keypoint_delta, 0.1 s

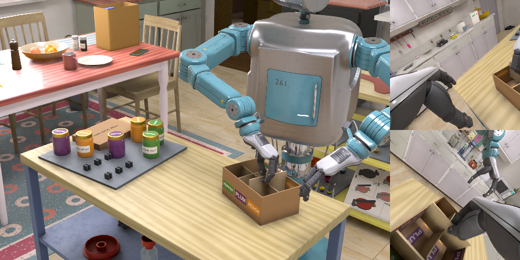R 217 744 1350, 1 100 -6, 59 -6 -81, 0, tips 15 40 124, 18 53 125, 3 51 124. L 326 681 1169, -22 96 15, 83 11 54, 84, tips 15 3 124, 21 -96 125, 4 -96 125. Base. Camera 854, 0 40 92, 100 -1 0

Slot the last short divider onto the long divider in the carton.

R499506498500500506505500499t504522491i501485493m502493496 L500500500496500498504501502t500500500i500500500m500500500 B500500500
